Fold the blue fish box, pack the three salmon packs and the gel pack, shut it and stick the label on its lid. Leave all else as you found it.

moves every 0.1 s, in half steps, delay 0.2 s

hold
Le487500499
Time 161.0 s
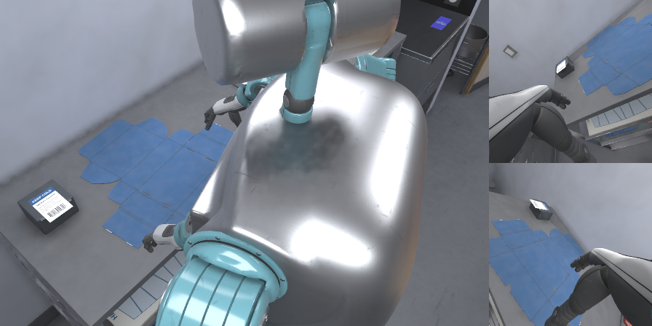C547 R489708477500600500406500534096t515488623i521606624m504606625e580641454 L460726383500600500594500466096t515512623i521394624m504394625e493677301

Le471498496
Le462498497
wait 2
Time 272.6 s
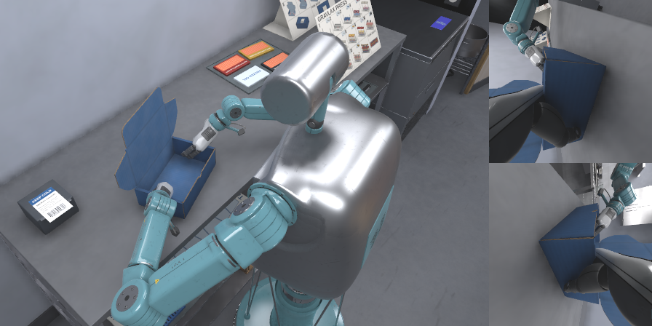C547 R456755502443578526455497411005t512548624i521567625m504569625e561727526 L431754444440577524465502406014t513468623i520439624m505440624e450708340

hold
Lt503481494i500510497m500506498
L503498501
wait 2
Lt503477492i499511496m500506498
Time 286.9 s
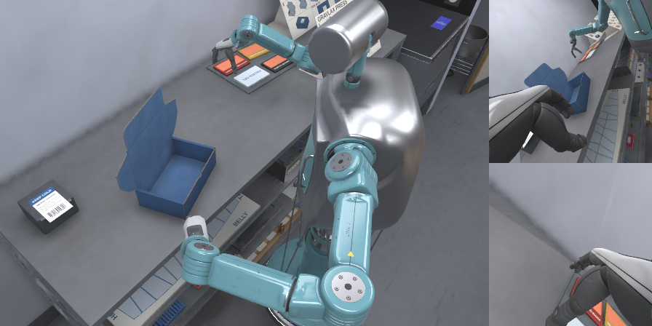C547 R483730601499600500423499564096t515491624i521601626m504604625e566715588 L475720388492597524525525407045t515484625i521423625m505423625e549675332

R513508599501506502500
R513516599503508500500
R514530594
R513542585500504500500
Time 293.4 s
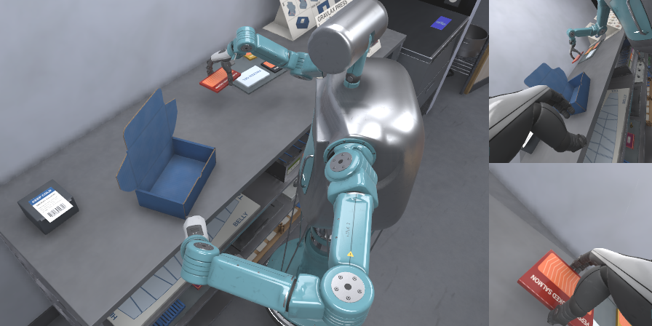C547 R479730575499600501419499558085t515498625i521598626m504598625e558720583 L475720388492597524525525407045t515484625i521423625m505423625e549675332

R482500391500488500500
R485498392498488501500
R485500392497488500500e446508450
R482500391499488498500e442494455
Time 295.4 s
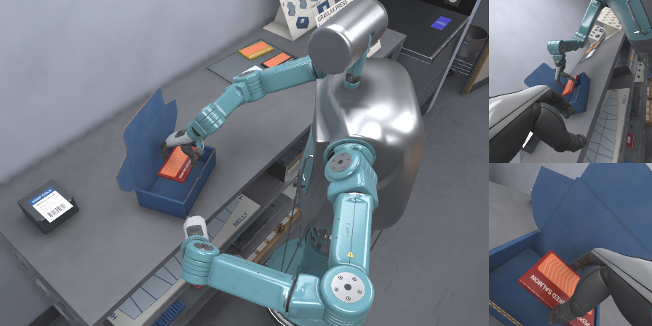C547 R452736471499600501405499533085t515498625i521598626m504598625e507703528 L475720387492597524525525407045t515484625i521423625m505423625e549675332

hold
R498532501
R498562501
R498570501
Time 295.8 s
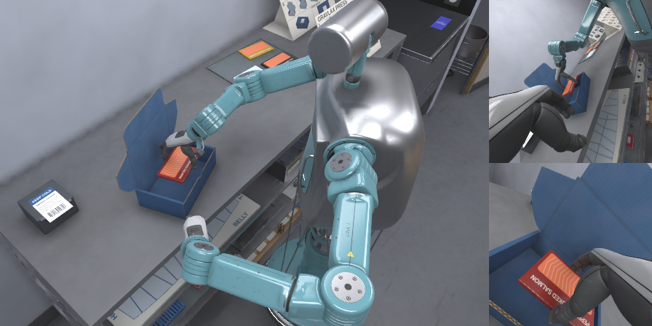C547 R452736471499600500405499532085t515498625i521598626m504598625e507703528 L475720387492597524525525407045t515484625i521423625m505423625e549675332

R500562500
R500552500
R500538500
R500528500
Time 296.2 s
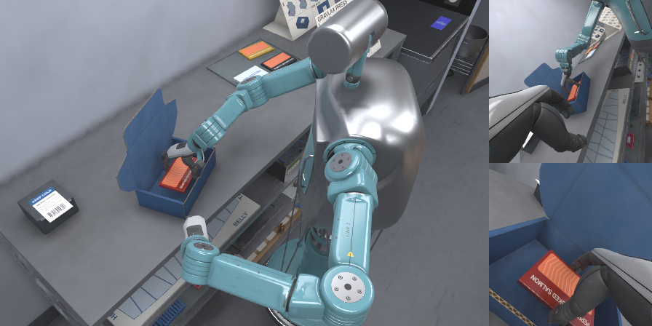C547 R452750471499600500405499532085t515498625i521598626m504598625e510710528 L475720387492597524525525407045t515484625i521423625m505423625e549675332

R502520499
R502512499
hold
R500500500
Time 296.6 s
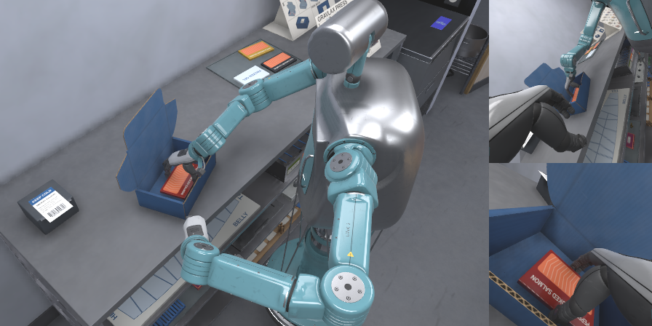C547 R452757471499600500405499532085t515498625i521598626m504598625e512713527 L475720387492597524525525407045t515484625i521423625m505423625e549675332

hold
Rt500512501i499492501m501496500
Rt500504500i500497500m500499500
Rt500499500i500501500m500501500
Rt500499500i500502500m500502500
Rt500499501i500500501m500502500
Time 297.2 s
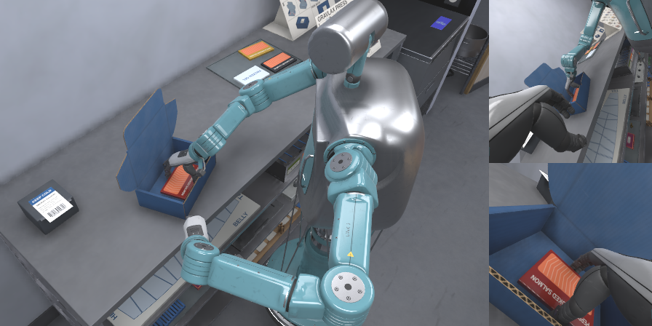C547 R452757471499600500405499532087t515497624i521598625m504599625e512713527 L475720387492597524525525407045t515484625i521423625m505423625e549675332

Rt500498500i500501500m500503500
Rt500494499i500504499m500506500
Rt500493498i500506498
hold
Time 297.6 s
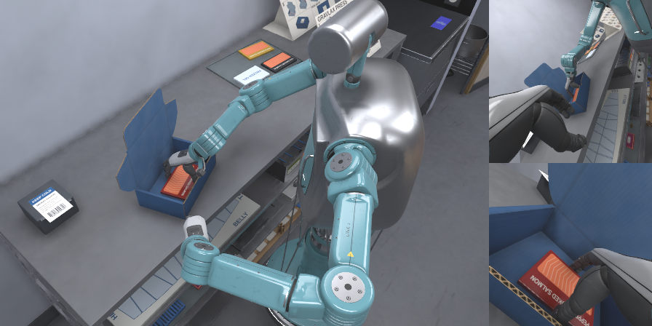C547 R452757471499600500405499532092t515494625i521600626m504601625e512713527 L475720387492597524525525407045t515484625i521423625m505423625e549675332

Rt500498499i500502499m500501500
hold
Ri500499500
hold
hold
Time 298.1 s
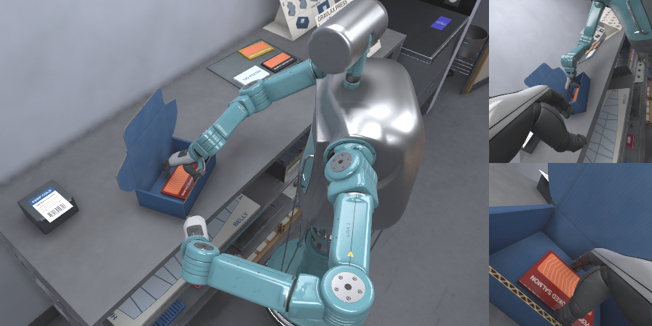C547 R452757471499600500405499532096t515489623i521604624m504606625e512713527 L475720387492597524525525407045t515484625i521423625m505423625e549675332

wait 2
R500496500
R500478500e491484504
R500452500
R501424502
R504406505502500499500
R514406522506500498500e482456516
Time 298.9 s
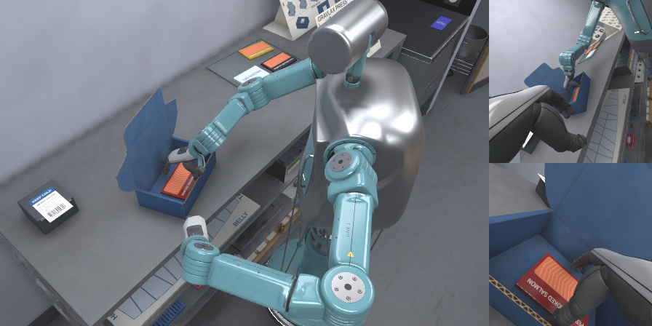C547 R452752471499600500405499532096t515489623i521604624m504606625e511710528 L475720387492597524525525407045t515484625i521423625m505423625e549675332

R528420544510502497500e481444539
R541452569515504494500e486442562
R553482585518504491500e494442576
R557498592518504491500e502442583
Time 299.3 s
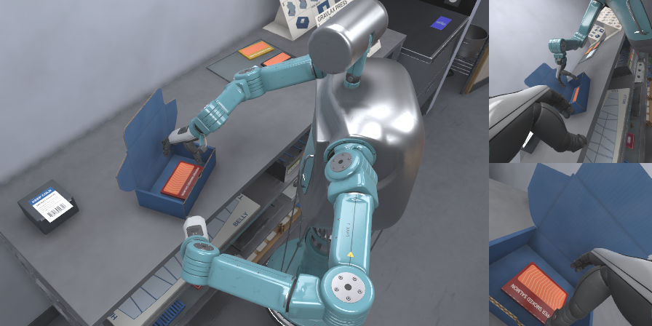C547 R454735474499600503405499532096t515489623i521604624m504606625e507701532 L475720387492597524525525407045t515484625i521423625m505423625e549675332

R557500595515506494500e510438585
R555502596511506495500e519440583
R554502597508506494500e528438586
R552504598505506496500e537438584
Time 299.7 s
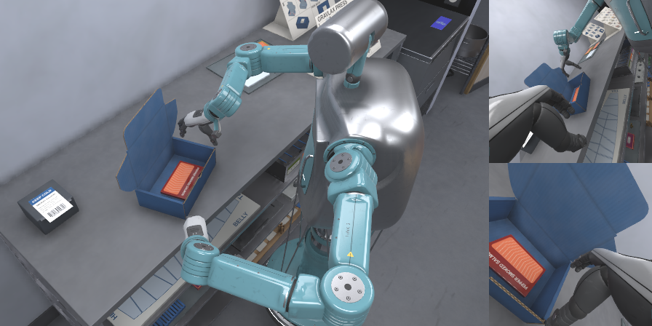C547 R467730495504599516407498535096t515489623i521604624m504606625e507688550 L475720387492597524525525407045t515484625i521423625m505423625e549675332

R549502601503508498500e548440586
R541502604500510497500e559462583
R531500606499510498500e570484582
R520502609500510497500e578496582
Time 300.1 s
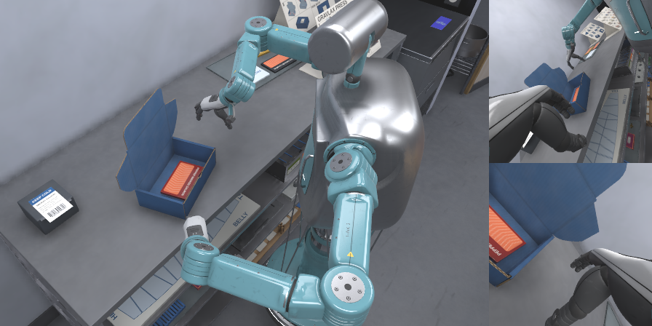C547 R477730514506598520408498539096t515489623i521604624m504606625e515675568 L475720387492597524525525407045t515484625i521423625m505423625e549675332

R510500609500512497500e579498571
R510500609500512500500e585502562
R515498608501512502500e589500557
R522502608502512499500
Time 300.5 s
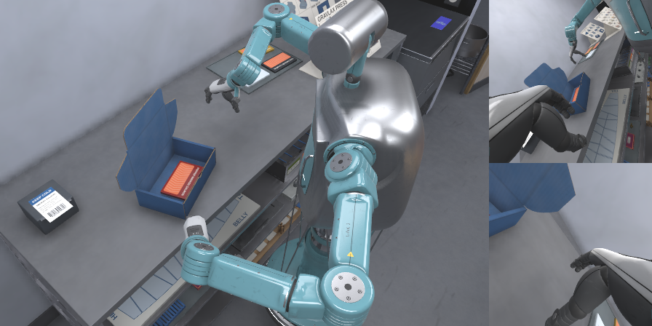C547 R483731540509598518412499547096t515489623i521604624m504606625e531673586 L475720388492597524525525407045t515484625i521423625m505423625e549675332

R525500605502512499500
R534498604500512500500
R542500601500512500500
R548500599501510502500
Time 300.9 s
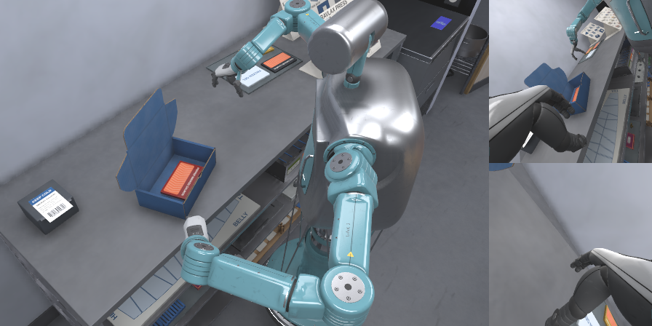C547 R487730563511598518416499554096t515489623i521604624m504606625e551674596 L475720387492597524526525407045t515484625i521423625m505423625e549675332

R553500595501508502500
R562500591500508500500
R567500588500508500500
R570500582500506500500
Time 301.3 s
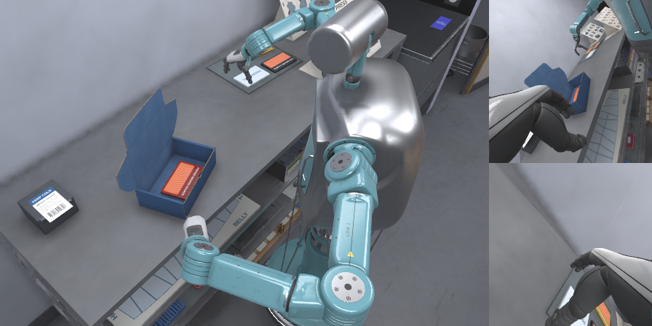C547 R496730582511598517420499560096t515489623i521604624m504606625e574675601 L475720387492597524525525407045t515484625i521423625m505423625e549675332

R574500580502506499500
R580500575502506499500e597508473
R582500571500504500500
R584500570500504500500
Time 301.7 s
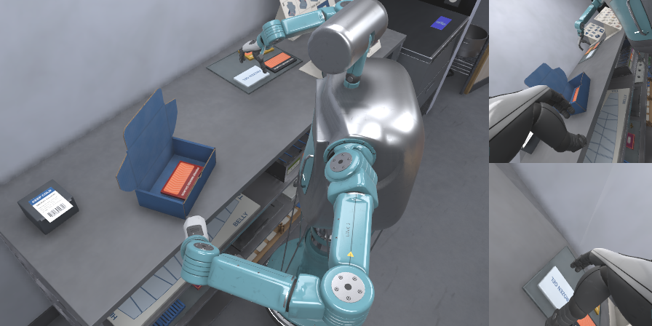C547 R513730603513598516423499564096t515489623i521604624m504606625e597676599 L475720387492597524525525407045t515484625i521423625m505423625e549675332

R580502572500506500500
R563506583500506500500
R543512595500508500500e519502489
R526526600e492508503
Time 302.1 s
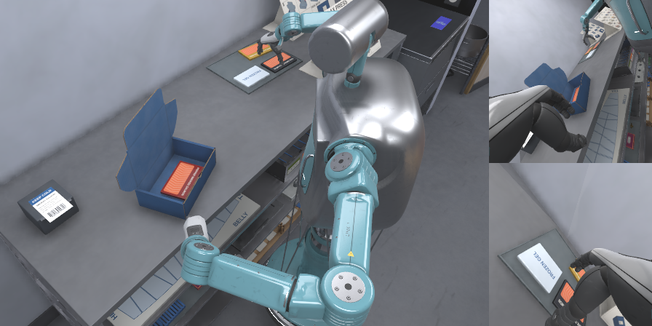C547 R529731617513598516425499567096t515489623i521604624m504606625e616676591 L475720387492597524525525407045t515484625i521423625m505423625e549675332

R514542594502506499500e481508511
R508548576
R504546556
R502530530
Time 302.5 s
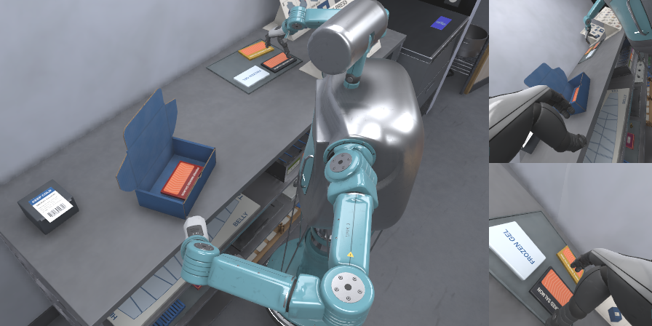C547 R538736639514598515429500570096t515489623i521604624m504606625e616677590 L475720388492597524526525407045t515484625i521423625m505423625e549675332

R500510510
hold
hold
hold
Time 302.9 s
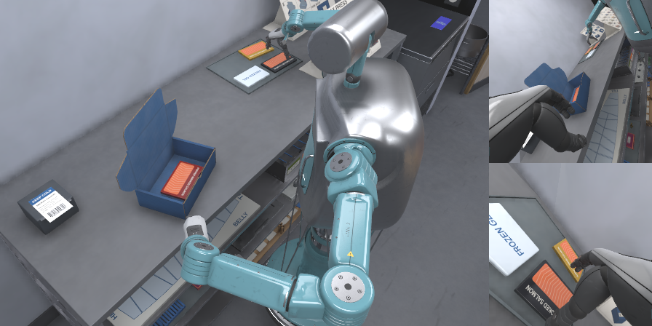C547 R539743647515598515429499571096t515489623i521604624m504606625e613677592 L475720387492597524525525407045t515484625i521423625m505423625e549675332

hold
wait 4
R500528500t500501501i500500501m500499501
R500552500
R500556500m500499500
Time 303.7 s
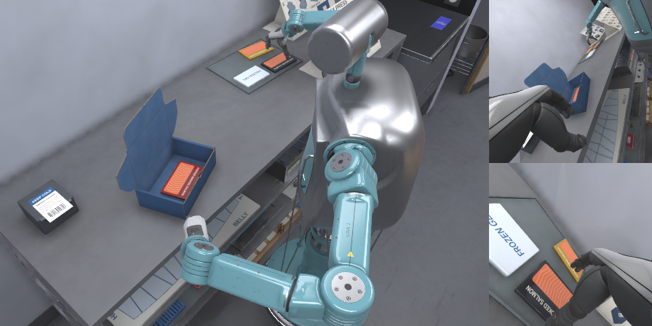C547 R539743647514598516429499571096t515489623i521604624m504606625e613677592 L475720387492597524525525407045t515484625i521423625m505423625e549675332

R500546500
R499534498
R502526499e498512501
Re502512499
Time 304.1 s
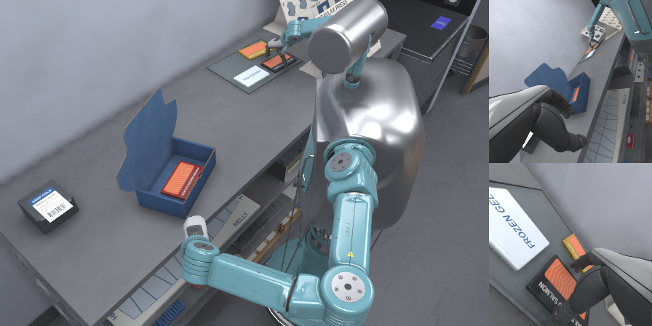C547 R538754647515598516429499571096t515490624i521604625m504605625e610678594 L475720388492597524525525407045t515484625i521423625m505423625e549675332

hold
R503504500t501500500
hold
Rt501502501i500495501m500497500
Rt501508501i500489501m500491500
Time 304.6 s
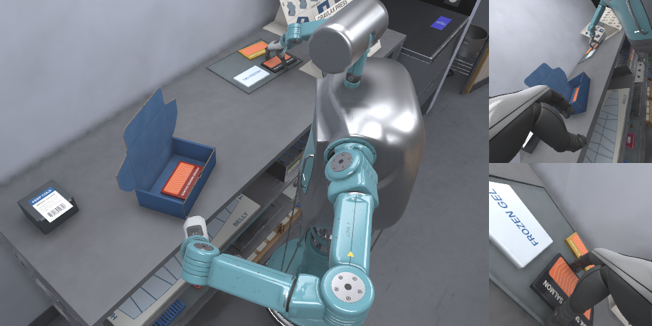C547 R538756647515598515429499571096t514489623i521604625m504605625e609680594 L475720387492597524525525407045t515484625i521423625m505423625e549675332

Rt501513501i500486500m500488500
Rt501513501i500502500m500488500
Rt501504502i500501500m500501500
Rt501507502i500495501m500499500
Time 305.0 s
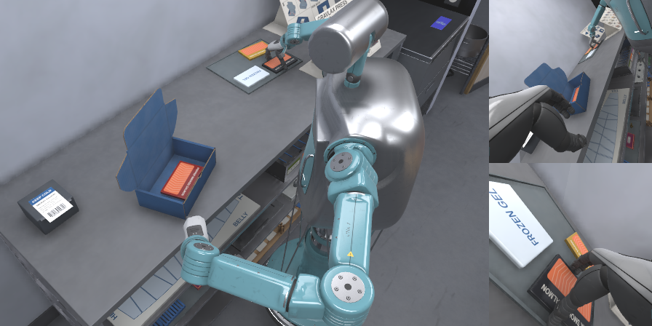C547 R538756647515598515429500571089t514493623i521595625m504597625e609680594 L475720387492597524525525407045t515484625i521423625m505423625e549675332

R501504502t501514503i500489501m500497500
Rt502516503i500490501m500495500
Rt502518503
Rm500496500
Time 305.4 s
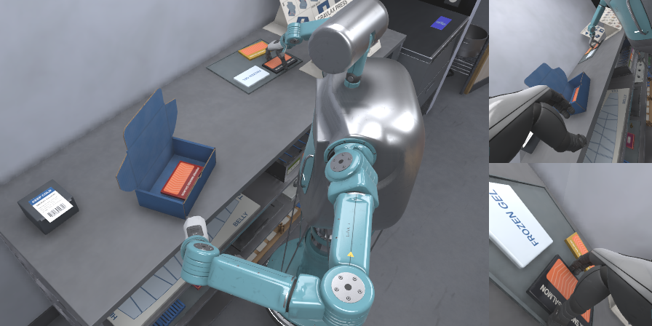C547 R539756647515598515430500571087t514493624i521595626m504596625e609680594 L475720387492597524525525407045t515484625i521423625m505423625e549675332

Rt502516502i500491500
hold
hold
R501496502t502518502m500495500
R501486502
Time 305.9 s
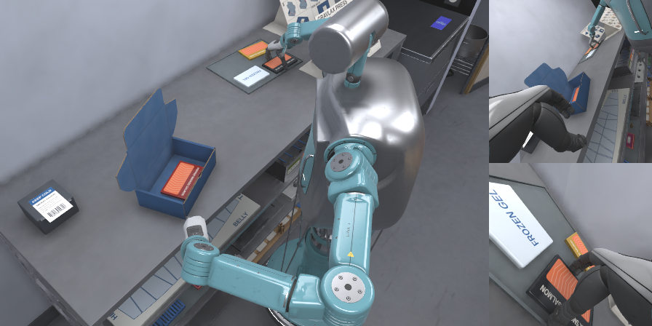C547 R539756647515598515430500571086t514493624i521594625m504595625e609680594 L475720387492597524525525407045t515484625i521423625m505423625e549675332

R500472503t502518502i499490501
R500460500
R500446500
R500442500t500516501i499487501
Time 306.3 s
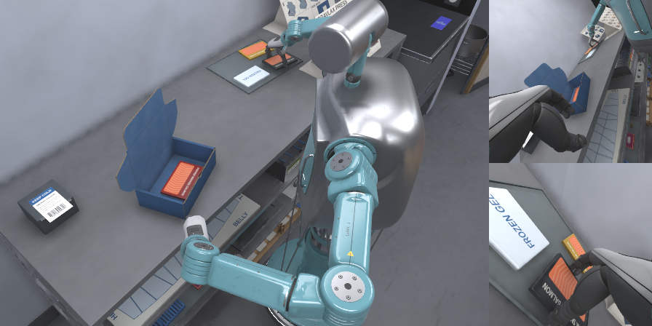C547 R539753647515598515429500571085t515495625i521595625m504595625e610679594 L475720388492597524525525407045t515484625i521423625m505423625e549675332

R500462500
hold
hold
hold
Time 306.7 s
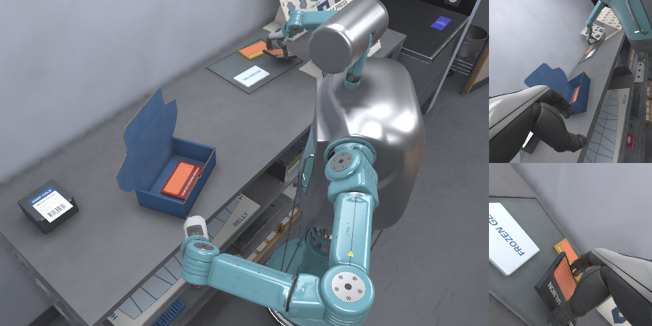C547 R539743647514598516429499571082t515496625i521596625m504592625e613677592 L475720387492597524525525407045t515484625i521423625m505423625e549675332

R497460480
R494428455
R492436429500498500500e530500483
R489462411500494500500
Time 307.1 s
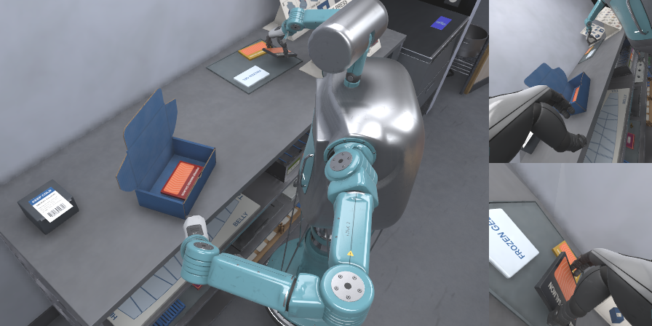C547 R538740645514598515429499571082t515496625i521596625m504592625e614677592 L475720388492597524526525407045t515484625i521423625m505423625e549675332

R477482405500494500500t499515502i500486501m500499500
R463496403500494500500
R445502411499494498500
R429502423499494498500e436502535
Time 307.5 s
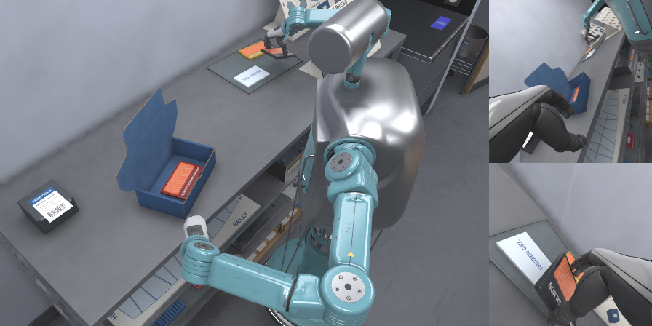C547 R536730628513598516427498569083t515496625i521596625m504592625e618676589 L475720388492597524525525407045t515484625i521423625m505423625e549675332

R419500430e420506539
R418500429498496501500e412502535
R421498426498494501500e405496530
R424500424500494500500e402498522
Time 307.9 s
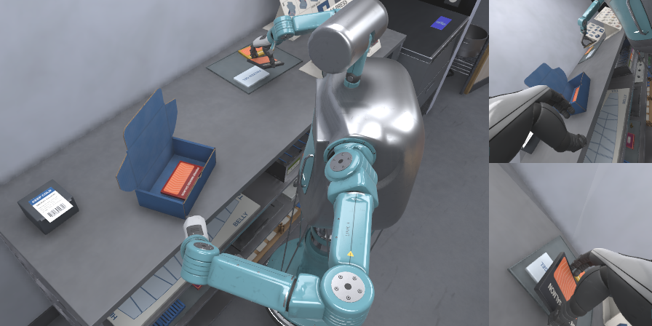C547 R519730609513598517425499566083t514496625i522596625m504592625e606677595 L475720388492597524525525407045t515484625i521423625m505423625e549675332

R429498420500494500500t502515502i498486501
R434500417500492500500
R437500415500492500500
R442500411500492500500
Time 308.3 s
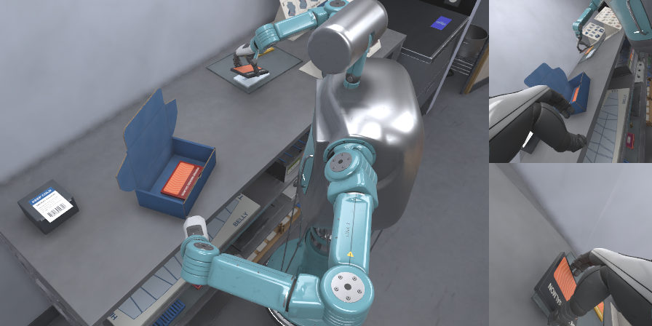C547 R503730592512598517422499562083t514496625i521596625m504592625e585676601 L475720388492597524525525407045t515484625i521423625m505423625e549675332

R449498406500490500500
R455498402498490501500
R461500400498490501500e402490471
R468500399500488500500e403490462
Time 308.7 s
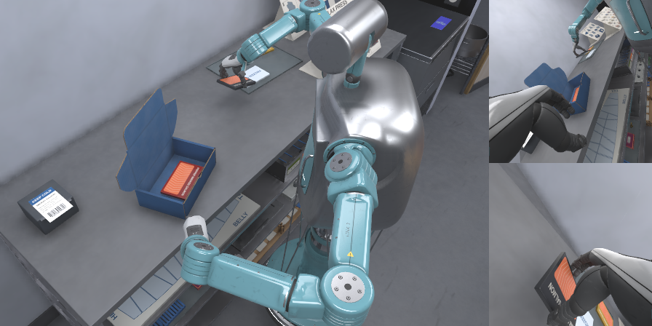C547 R492730575511598518418499558083t515496625i521596625m504592625e562675600 L475720388492597524526525407045t515484625i521423625m505423625e549675332

R474498397500488500500
R480500395499488498500
R487500395499488498500
R490500395500488500500
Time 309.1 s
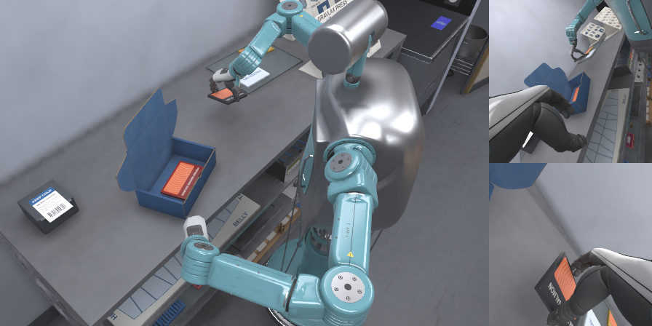C547 R485730552509598519414498551083t515496625i521596625m504592625e542674592 L475720387492597524526525407045t515484625i521423625m505423625e549675332

R487500395500490500500e421500429
R480500395500490500500t500514501m501499500e424494420
R470498398500492500500e430480415
R462500401500492500500e439480413
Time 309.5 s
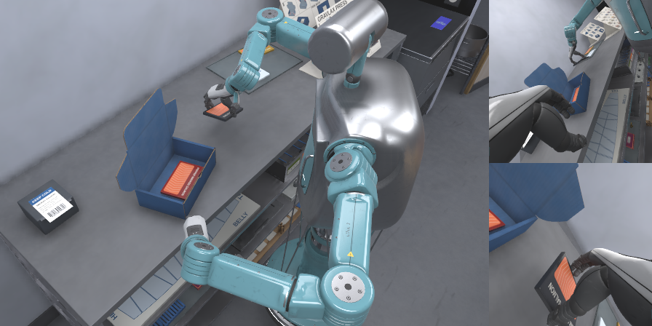C547 R481731527508598519410499543083t515496625i521596625m504592625e524675579 L475720388492597524525525407045t515484625i521423625m505423625e549675332

R455498404498492501500e449490413
R450500405498494501500e455500409
R450500405498494501500
R450500405500494500500
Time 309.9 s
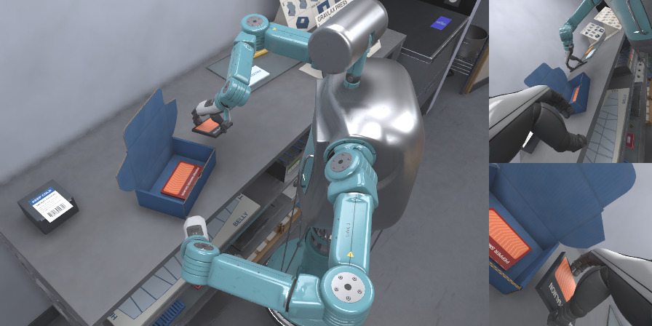C547 R474731508507598520407499538083t514496624i521596625m505591625e510672560 L475720387492597524526525407045t515484625i521423625m505423625e549675332

R449500406500496500500
R449502406498496501500
R450502408498496501500
R452504411498496501500
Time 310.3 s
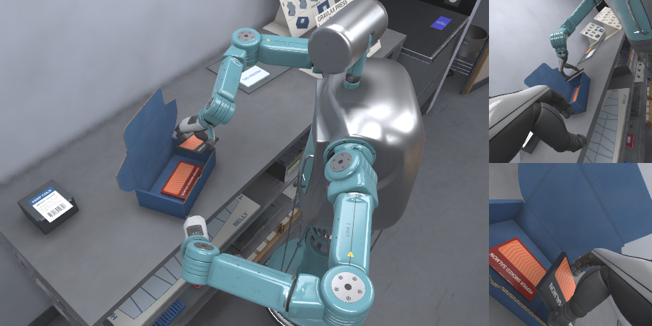C547 R462731485507598520406499535083t514496624i521596625m505591625e503674539 L475720387492597524526525407045t515484625i521423625m505423625e549675332

R459518431498496501500e503526423
R466532458
R481524484t500514502i500486501m499498500
R493508498
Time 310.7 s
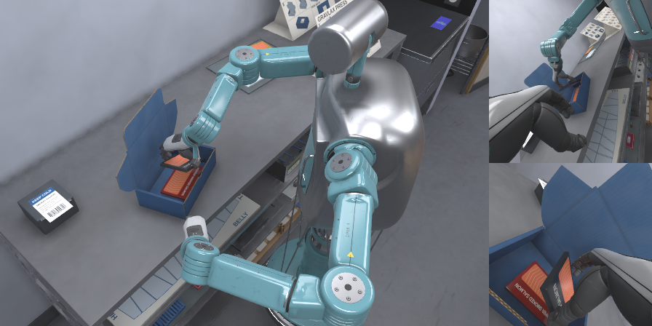C547 R452734468507598520405500532082t514496624i521595625m505591625e502677519 L475720387492597524525525407045t515484625i521423625m505423625e549675332

hold
hold
hold
hold
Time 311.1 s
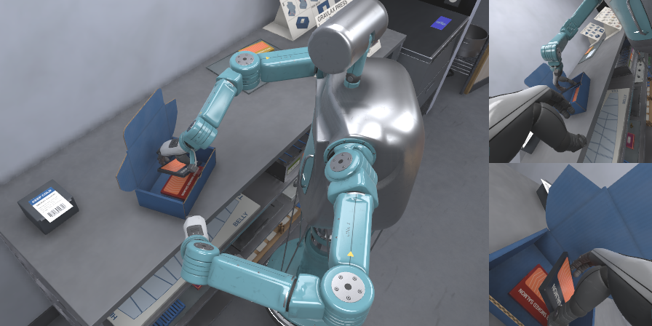C547 R451736467506598520405499532082t514496625i521595625m504589625e503680515 L475720388492597524525525407045t515484625i521423625m505423625e549675332

hold
hold
R498536501e503536498
R497570502e508560494
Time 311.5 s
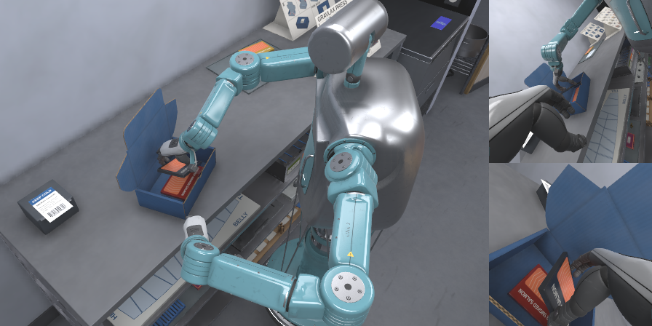C547 R451736467506598520405499532082t514496625i521595625m504589625e503680516 L475720387492597524525525407045t515484625i521423625m505423625e549675332

R498574501e510558493
R500558500e510546493
R502544499e508534494
R500530500t502513500i500493500m500497500
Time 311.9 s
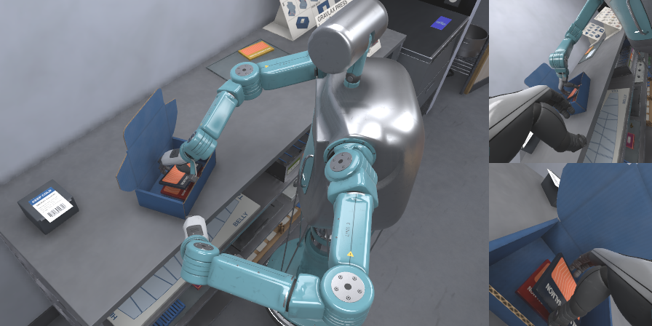C547 R450747467506598520405499532082t514496625i522595625m504589625e504689515 L475720387492597524525525407045t515484625i521423625m505423625e549675332

R503522500t501510499i501496500m500495500
Rt501508499i501495500m500495500
Rt501506499i501496500
Rt501501499i501499500m500499500
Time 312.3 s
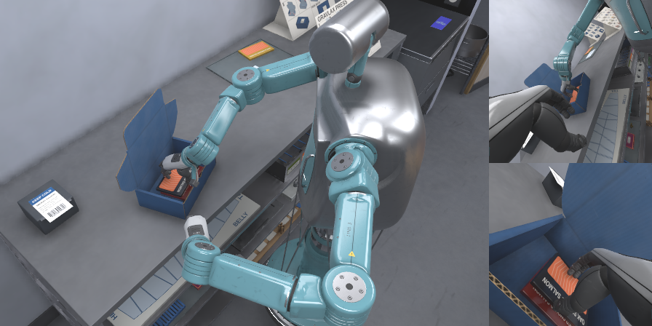C547 R450751467503598520405497532054t515515626i520582626m504586625e505693514 L475720387492597524525525407045t515484625i521423625m505423625e549675332

R497502500500500500500i502493500m500493500
hold
hold
hold
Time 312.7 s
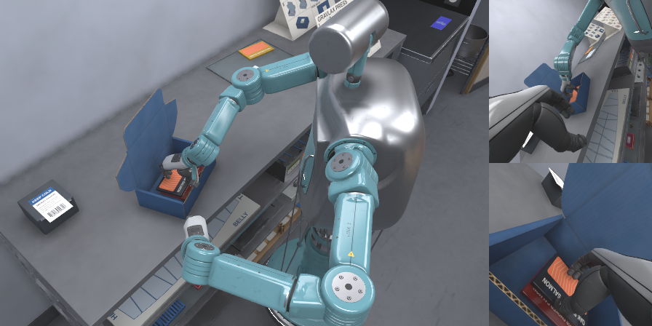C547 R449751467502598520405495532050t515515625i520580626m504581625e505693514 L475720388492597524525525407045t515484625i521423625m505423625e549675332

hold
R502474499
R504444499t500496501i500503501m500506501
R508418507t500483501i500516501m500518501
R516410518497500500500t500476500i500526500m500524501
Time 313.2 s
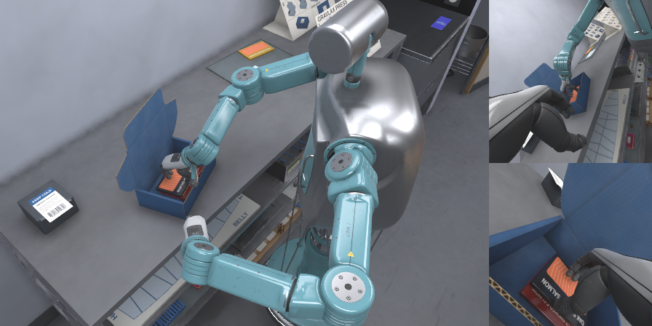C547 R449749467503598520405496532046t516516625i521576626m504577625e505692514 L475720387492597524525525407045t515484625i521423625m505423625e549675332

R530430548493502500500t500479498i500520499m500522499e490468572
R543462575488504501500t500487497i500511498e498486606
R552484591487504499500i500506498e509504617
R555496596487504499500i500503499e522512621
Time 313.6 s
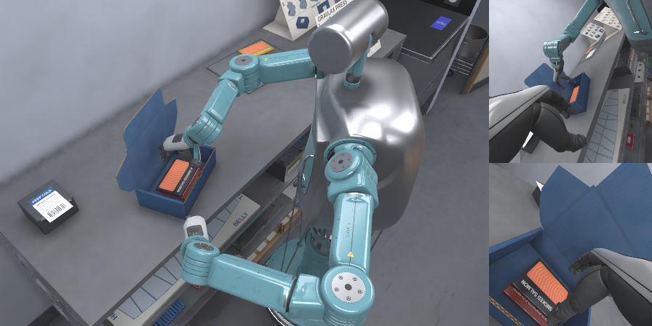C547 R452734469503598518405496532085t515497626i521596627m504597627e502684524 L475720387492597524525525407045t515484625i521423625m505423625e549675332

R555502596488504501500e531512616
R553502595490504500500e541510614
R549502598492506499500e549506603
R546502600496506498500e554502597
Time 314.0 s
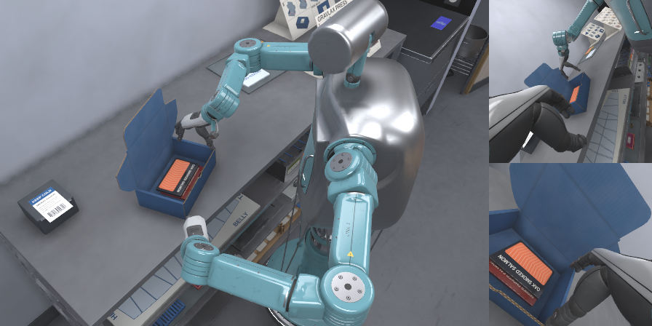C547 R463730488501600509406498535096t515489623i521602625m504605625e507686549 L475720388492597524525525407045t515484625i521423625m505423625e549675332

R542502598499506498500e559498591 L500502500
R538502599500508500500e564496584
R530500602502510499500e570492578
R523502605500510497500e576488573
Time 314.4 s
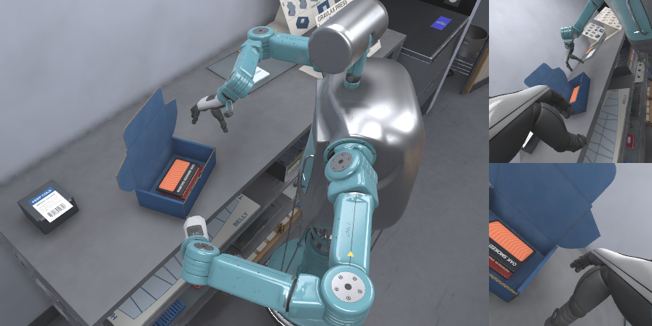C547 R474730512501600503408500539096t515488623i521605625m504605625e518686571 L475720388492597524525525407045t515484625i521423625m505423625e549675332

R513500605502512499500
R508500606500512500500
R511500606500514500500
R518500606500514500500
